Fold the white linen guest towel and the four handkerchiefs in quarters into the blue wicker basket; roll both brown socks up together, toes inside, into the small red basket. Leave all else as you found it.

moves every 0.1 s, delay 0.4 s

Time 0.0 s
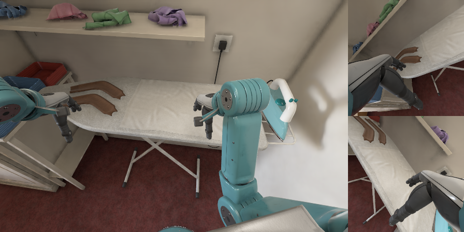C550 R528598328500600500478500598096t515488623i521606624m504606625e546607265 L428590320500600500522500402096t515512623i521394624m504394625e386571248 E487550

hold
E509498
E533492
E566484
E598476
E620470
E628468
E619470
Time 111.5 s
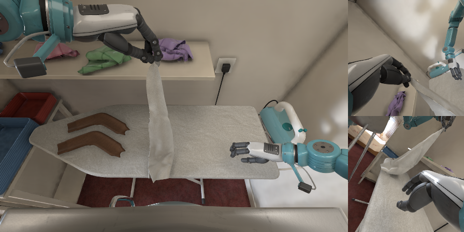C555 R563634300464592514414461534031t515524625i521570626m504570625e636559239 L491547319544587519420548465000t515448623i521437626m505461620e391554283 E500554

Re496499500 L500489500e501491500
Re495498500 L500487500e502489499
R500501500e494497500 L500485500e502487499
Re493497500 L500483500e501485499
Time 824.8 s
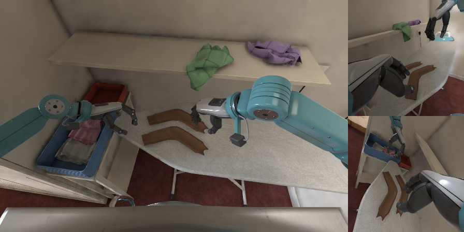C555 R529603313500600500427500569034t515523624i521571625m504573625e612577273 L464617322551582475439514422031t515476624i521430625m504430625e386577256 E500554

R514508498500502500500t499491502 L514494516493494488500
R514508498500502500500 L514495515493495488500
R514509497499502499500 L514495515492495487500
R514509497500503500500 L514495516492495487500
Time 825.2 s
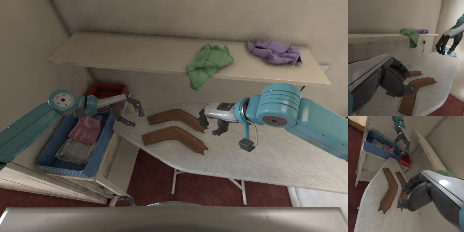C555 R535606312500600500429500570019t516533623i521565624m504569624e617576268 L471613329567568470447514416031t515476624i521430625m504430625e392582261 E500554

R515509498500503500500 L514495516493495488500
R516509498500503500500 L515495515493495488500
R515510497500503500500 L516496516492494488500
R515510497500502500500 L516497516492494488500
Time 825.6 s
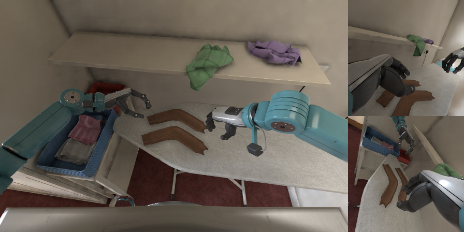C555 R541610311500600500431500572031t515524624i521570626m504570626e622574262 L478610336580550468457513411031t515476624i521430625m504430625e400587264 E500554

R515510498500502500500 L517497516492495488500
R515510498500503500500 L518497516492495488500
R515510497500503500500 L520498517493495489500
R515510497500503500500 L522499517494495490500
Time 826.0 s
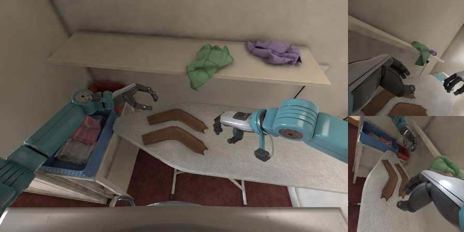C555 R547614310500600500434500575031t515524625i521570626m504570626e626571256 L484607343590531470466510406031t515476624i521430625m504430625e408591268 E500554

R516510498500503500500 L525498517495497493500
R516510498500503500500 L527498517497498496500
R513509498500503500500 L526499517499499498500
R511508498 L524500515499499499500
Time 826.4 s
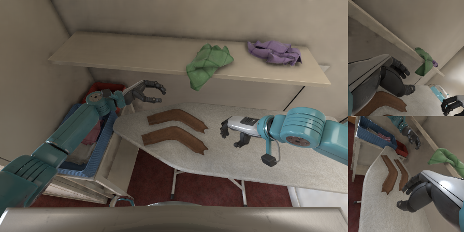C555 R554619309500600500437500578031t515524625i521570626m504570626e630567250 L493605350596511474474504404031t515476624i521430625m504430625e419595271 E500554

R509506498500502500500 L519499511499499499500
R506504499 L514499507
R503502499 L507500504
hold
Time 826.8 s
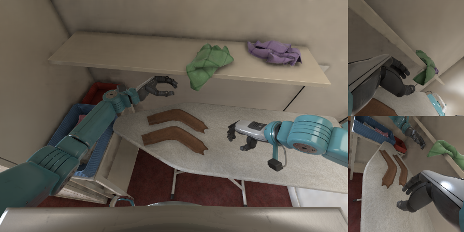C555 R560622308500600500440500580031t515524625i521570626m504570626e633563246 L502604357597502477477501403031t515476624i521430625m504430625e431594277 E500554

hold
hold
L501500500
L503499500
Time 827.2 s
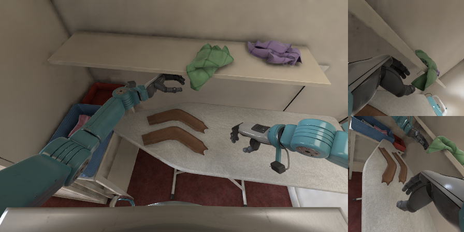C555 R563625308500600500442500582031t515524625i521570626m504570626e634562245 L510604361597500478478500403031t515476624i521430625m504430625e437592281 E500554

L506499501
L508499501500499499500
L510499501e503498502
L511499500e503498502
L511499500
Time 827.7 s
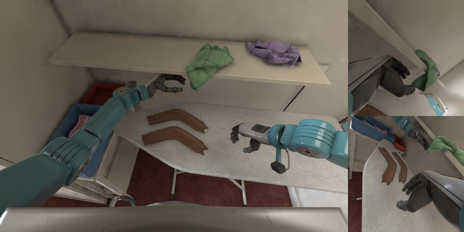C555 R563625308500600500442500582031t515524625i521570626m504570626e634562244 L510604361598500478478500402031t515476624i521430625m504430625e438592281 E500554

L511499499
L511499498
L511499498
L510499498
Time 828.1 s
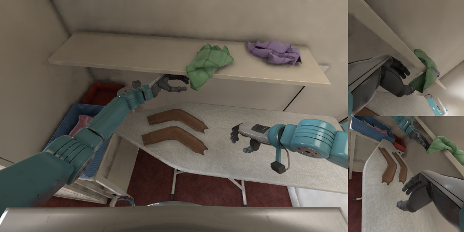C555 R563625308500600500442500582031t515524625i521570626m504570626e634562245 L515603362598500479479500402031t515476624i521430625m504430625e439591282 E500554

L509499498
L507500498
L504500499
L502500499
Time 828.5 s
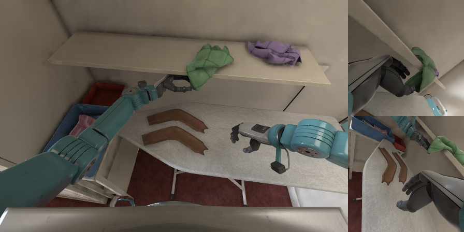C555 R563625308500600500442500582031t515524625i521570626m504570626e634562245 L519603361598500479479500402031t515476624i521430625m504430625e442591282 E500554

hold
hold
hold
Lt500496500i500505500m500505500
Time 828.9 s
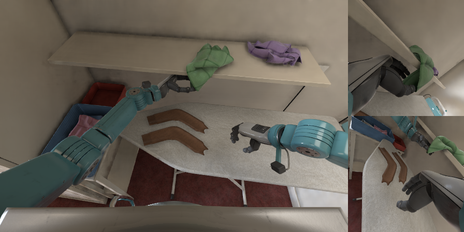C555 R563625308500600500442500582031t515524625i521570626m504570626e634562245 L523603360598500479479500402031t515476624i521430625m504430625e443592282 E500554

hold
Lt500496500i500505500m500505500
L500499499t500496500i500506500m500505500
Li500505500m500505500
L500500499t500497500i500506500m500505500
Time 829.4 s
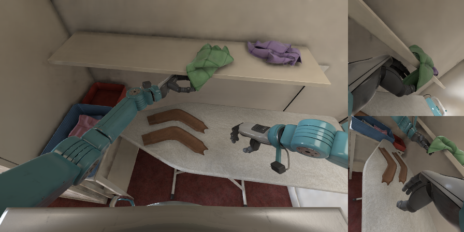C555 R563625308500600500442500582031t515524625i521570626m504570626e634562244 L523603360598500479479500402030t515476624i521431625m504431625e444592282 E500554

Lt500497500i500506500m500505500
L500500499t500497500i500506500m500505500
Lt500496500i500506500m500505500
L499500499t500496500i500506500m500505500
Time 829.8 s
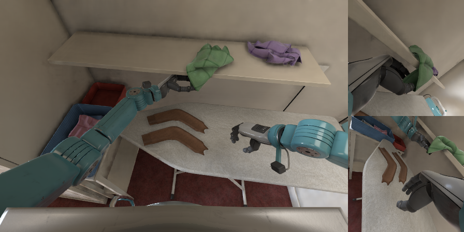C555 R563625308500600500442500582031t515524625i521570626m504570626e634562245 L523602360598500479479500402017t515470624i521439626m504439625e443592282 E500554

Lt500496500m500505500
L500500499t500496500m500504500
L500499499499500500500t500496500i500505499m500505500
Lt499496500i500505498m500505499
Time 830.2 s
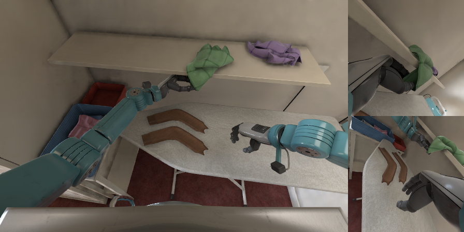C555 R563625308500600500442500582031t515524625i521570626m504570626e634562245 L523602359598500479479500402007t516467624i521445626m504444625e443592281 E500554

L500500500t499495500m500505500
Lt500497500m500501500
Lt502485495i498509496m500504498
Lt503473489i497515493m501509495
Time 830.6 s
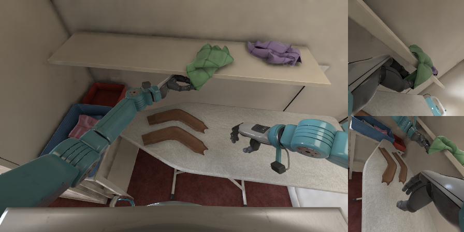C555 R563625308500600500442500582031t515524625i521570626m504570626e634562245 L522602359598499479479499402000t516463624i522449626m504450626e442593281 E500554

Lt505465483i497520489m501511493
Lm501511494
Lt504467484
hold
hold
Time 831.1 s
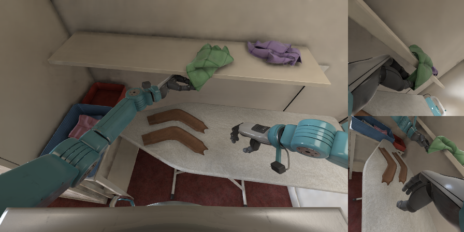C555 R563625308500600500442500582031t515524625i521570626m504570626e634562245 L523602359598499479479499402000t515463625i521454624m505453625e442593281 E500554

L499500497
L497500494
L495501492
L494501489
L494501486
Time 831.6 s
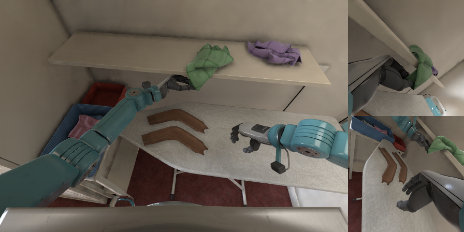C555 R563625308500600500442500582031t515524625i521570626m504570626e634562244 L523602359598499479479499402000t515461624i521453624m504454625e442593281 E500554

L493500486
L493500487500501500500
L493500488501501501500
L493499490503501506500
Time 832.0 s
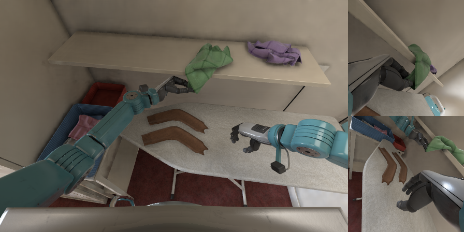C555 R563625308500600500442500582031t515524625i521570626m504570626e634562244 L520603355598500479479499402000t515461624i521453624m504454625e439595278 E500554

L494498491504502510500
L495496492505503512500
L495496492505503512500e474485510
L495495493506503512500
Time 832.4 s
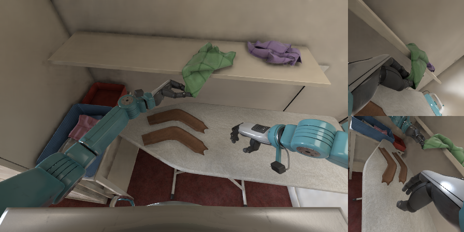C555 R563625308500600500442500582031t515524625i521570626m504570626e634562244 L517603349598502478478500402000t515461624i521453624m504454625e433597273 E500554

L495495494506503513500
L496494494505503513500t504469485
L496493494505503513500
L496493495505503513500
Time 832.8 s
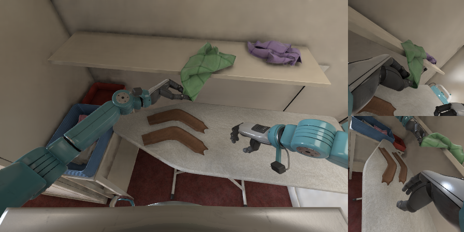C555 R563625308500600500442500582031t515524625i521570626m504570626e634562244 L515602346595521476474503403000t515461624i521453625m504454625e422593275 E500554

L496493496505503512500
L497493497505503511500
L498493498505502510500
L499495499503502507500
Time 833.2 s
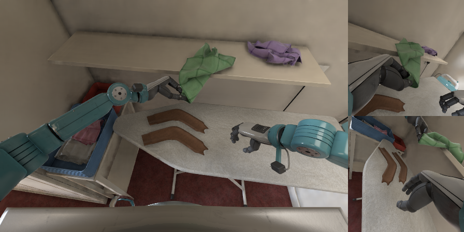C555 R563625308500600500442500582031t515524625i521570626m504570626e634562244 L513600343588541474469506405000t515460624i521452625m504454625e413585280 E500554

L499497499502502505500
L500498500501501503500
hold
hold
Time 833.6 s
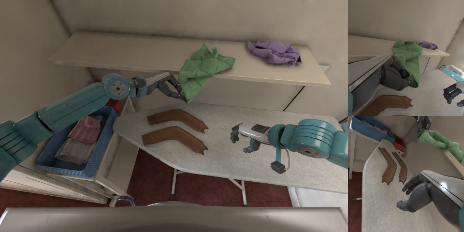C555 R563625308500600500442500582031t515524625i521570626m504570626e634562244 L511598342579556475465507406000t515460624i521452625m504454625e409578284 E500554

L500500500
hold
R500497500e500497500 L500497500e501498499
R500491500e499493499 L500491500e503496497
R500485500e499488498 L500485499e504492495
R500480500e499484498 L500480499e505488495
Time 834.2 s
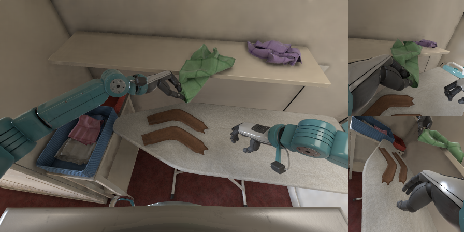C555 R563625308500600500442500582031t515524625i521570626m504570626e634562244 L511597342577559475464507407000t515460624i521452625m504454625e409576285 E500554

R500476500e499480499 L500475500e505485496
R500475500e500479499 L500475500e504483497
R500477500e499480499 L500478500e503483497
R500480500e499482499 L500480500e503483497
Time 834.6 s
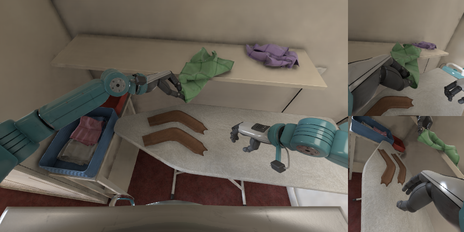C555 R563624308500600500442500582031t515524625i521570626m504570626e634562244 L511597342577559475464507407000t515460624i521452625m504454625e410578285 E500554

R500480500e499482499 L500480500e503483497
R500480500e499481499 L500479500e503483498
R500479500e499481499 L500479500e503483498
R500481500e499482499 L500481500e503483498
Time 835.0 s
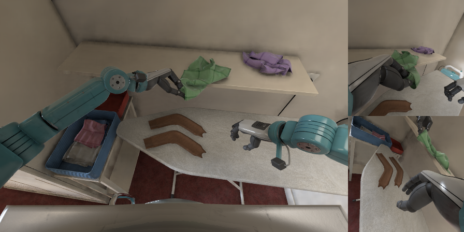C555 R563623309500600500442500582031t515524625i521570626m504570626e634563245 L511596343577559475464507407000t515460624i521452625m504454625e412581284 E500554

R500481500e499482499 L500482500e503483498
R500481500e499482499 L500481500e503483498
R500480500e499481500 L500479500e503482498
R500480500e499481500 L500479500e503482498
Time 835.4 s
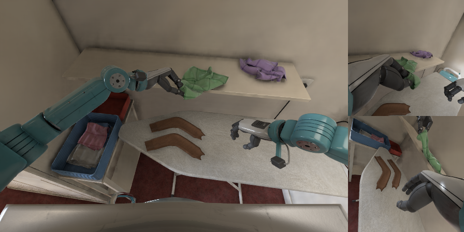C555 R563623310500600500442500582031t515524625i521570626m504570626e633564245 L511595344577559475464507407000t515460624i521452625m504454625e413582284 E500554

R500480500e499481499 L500480500e503483498
R500479500e499481499 L500480500e504484498
R500481500e499482499 L500482500e504484497
R500487500e498485499 L500487500e504486496
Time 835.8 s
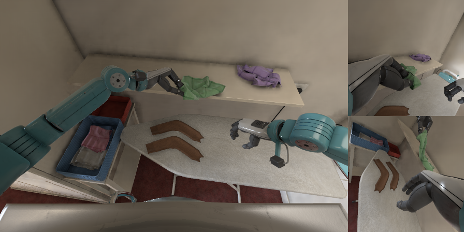C555 R563623310500600500442500582031t515524625i521570626m504570626e633564245 L511596344577559475464507407000t515460624i521452625m504454625e414582283 E500554

R500493500e498492499 L500493500e504493496
Le503500498
hold
hold
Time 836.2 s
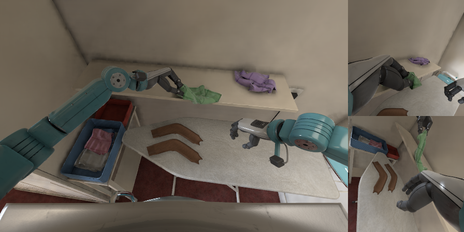C555 R563623311500600500442500582031t515524625i521570626m504570626e633565245 L511596345577559475464507407000t515460624i521452625m504454625e416584283 E500554

hold
hold
L499499498501500502500
L498499496502501504500
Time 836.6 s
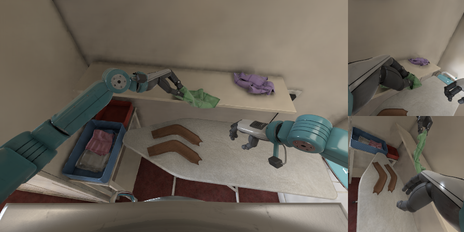C555 R563625311500600500442500582031t515524625i521570626m504570626e632566245 L511598345577559475464507407000t515460624i521452625m504454625e417586282 E500554

L497498494503502506500
L496497491504502509500
L494496489505502511500
L494496488505502512500
L494496487505503512500
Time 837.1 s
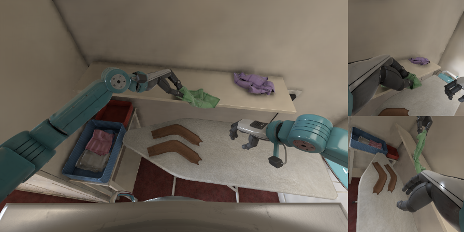C555 R563625311500600500442500582031t515524625i521570626m504570626e632566245 L511597344575561475463507407000t515460624i521452625m504454625e416585282 E500554

L494496487505503512500
L494497487505503513500
L494496487506503513500
L494497487506503512500
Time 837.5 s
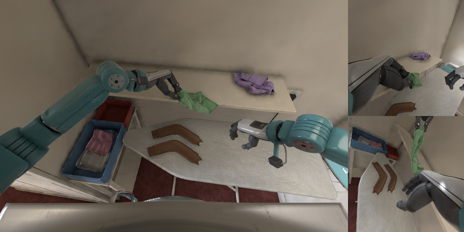C555 R563625311500600500442500582031t515524625i521570626m504570626e632566245 L508597340564573478460508409000t515460624i521452625m504455625e413582283 E500554

L494497487505503512500
L494497487505503513500
L495497487505503513500
L495497486505503513500
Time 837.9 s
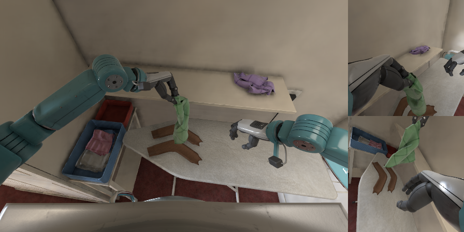C555 R563625311500600500442500582031t515524625i521570626m504570626e632566245 L505596335550584481455507411000t515459624i521452625m504455624e411579285 E500554

L495496487506503512500
L494497487505503512500
L495498487505503512500
L495498488505502512500
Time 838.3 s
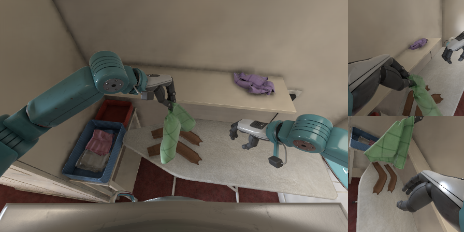C555 R563625311500600500442500582031t515524625i521570626m504570626e632566245 L502595329533594487450506413000t515459624i521452625m504455624e410575287 E500554

L496498489504502510500
L497498492503502508500
L498499495502501505500
hold
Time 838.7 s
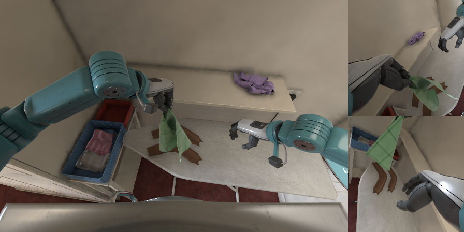C555 R563625311500600500442500582031t515524625i521570626m504570626e632566245 L498594324515599494446503416000t515459624i521452625m504455624e411572290 E500554

L499500499500500501500
hold
hold
hold
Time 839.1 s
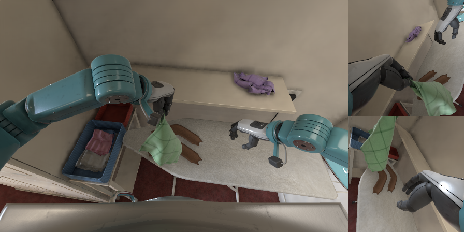C555 R563625311500600500442500582031t515524625i521570626m504570626e632566245 L496593320501600500444501417000t515459624i521452625m504455624e413570292 E500554

hold
hold
hold
hold
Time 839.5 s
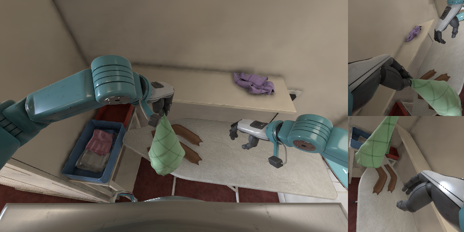C555 R563625311500600500442500582031t515524625i521570626m504570626e632566245 L496593320500600500444500417000t515459624i521452625m504455624e413570292 E500554

hold
hold
B500498499
B500491497
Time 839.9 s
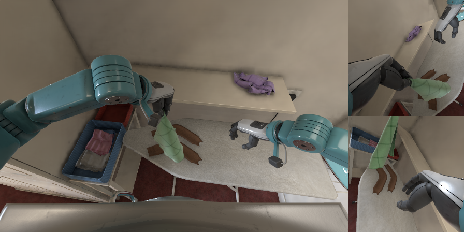C555 R563625311500600500442500582031t515524625i521570626m504570626e632566245 L496593320500600500444500417000t515459624i521452625m504455624e413570292 E500554

B501481495
B501470491
B501459488
R504501500 B501450485
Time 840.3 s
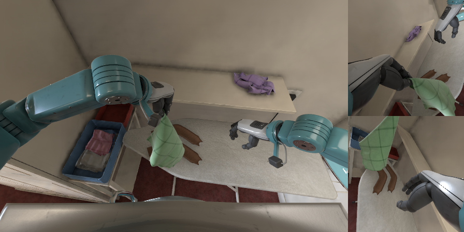C555 R563625311500600500442500582031t515524625i521570626m504570626e633566245 L496593320500600500444500417000t515459624i521452625m504455624e414570292 E500554

B501444483
B501440482
B501437482
B501437481
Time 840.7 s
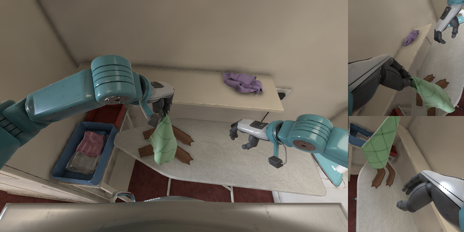C555 R563625311500600500442500582031t515524625i521570626m504570626e636566244 L496593320501600500444501417000t515459624i521452625m504455624e417570293 E500554

B501439481
B501442483
B501448485
B501456487
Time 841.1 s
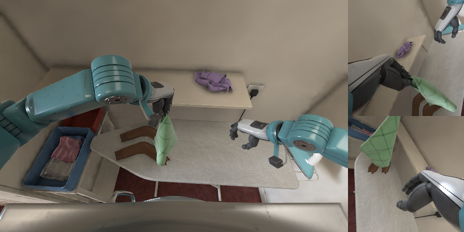C555 R563625311500600500442500582031t515524625i521570626m504570626e633566245 L496593320500600500444500417000t515459624i521452625m504455624e413570292 E500554

B501465489
B500475492
B500486496
hold
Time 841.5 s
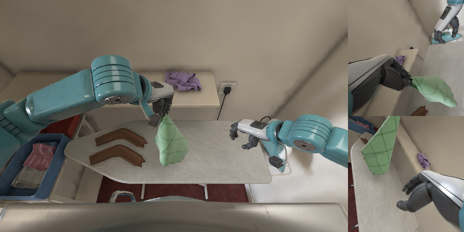C555 R563625311500600500442500582031t515524625i521570626m504570626e635566244 L496593320500600500444500417000t515459624i521452625m504455624e416570293 E500554

hold
hold
hold
hold
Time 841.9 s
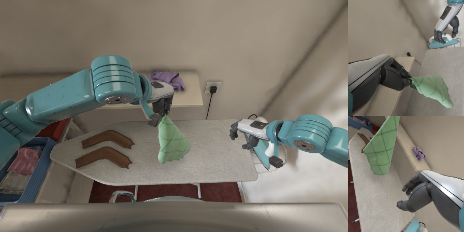C555 R563625311499600500442500582031t515524625i521570626m504570626e632566245 L496593319500600500444500417000t515459624i521452625m504455624e413570292 E500554

hold
L500500500
hold
hold
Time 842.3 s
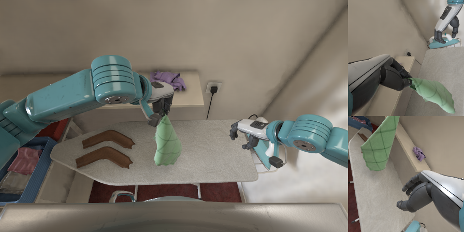C555 R563625311500600500442500582031t515524625i521570626m504570626e633566245 L496593320500600500444500417000t515459624i521452625m504455624e414570292 E500554

hold
hold
hold
hold
